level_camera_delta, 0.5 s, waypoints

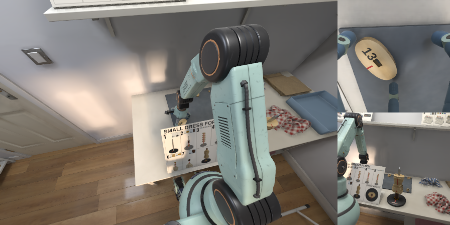R 70 685 415, -5 100 6, 31 -4 95, 115, tips 0 -66 147, 57 33 147, -57 33 147. Base. Camera 725, 0 82 57, 100 0 0

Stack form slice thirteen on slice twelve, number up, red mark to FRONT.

R502513499500500500478t500509500i492496500m507496500 B500500500
